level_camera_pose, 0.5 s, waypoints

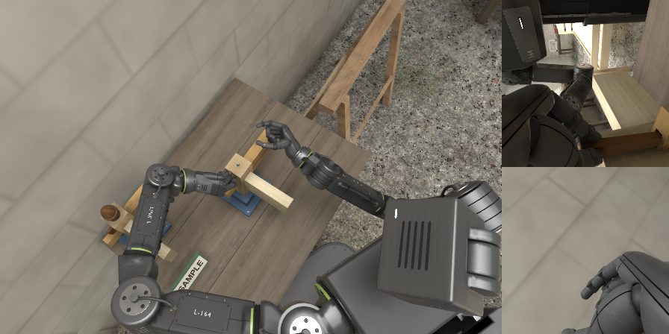R -23 849 425, -98 -17 2, 3 -5 100, 23, tips 13 15 105, 13 64 105, 6 37 62, -8 33 55, -18 33 50. L -112 902 319, 46 64 61, -83 8 55, 3, tips 12 -28 104, 20 -43 106, 5 -45 105, -9 -36 47, -18 -35 43. Base. Camera 1147, -5 93 36, 100 6 0
R494712356402483502503495600023t500500500i500500500m500500500r500500500l500500500 L472726330546564561417508555003t500500500i500500500m500500500r500500500l500500500 B500500500

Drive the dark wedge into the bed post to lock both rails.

Rr500500499 L472725330547564561417508555000t506478491i498508496m500507496r500501500
